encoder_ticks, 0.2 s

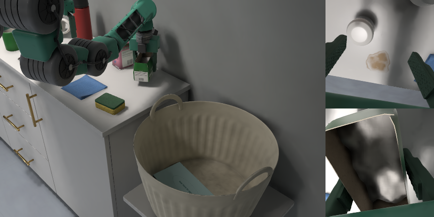R joints -22 11 46 41 139 120 128, 524 -24 845, 0 0 -100, 55 -83 0, 65. L joints 14 -39 88 61 125 141 111, 399 338 937, 0 0 -100, 0 -100 0, 104. Torso joints 310. Camera -343 -1005 1562, 57 58 -57, 71 -70 0
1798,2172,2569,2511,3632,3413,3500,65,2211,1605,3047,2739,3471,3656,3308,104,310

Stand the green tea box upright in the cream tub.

1798,2166,2617,2514,3589,3485,3457,64,2211,1605,3047,2739,3471,3656,3308,104,310
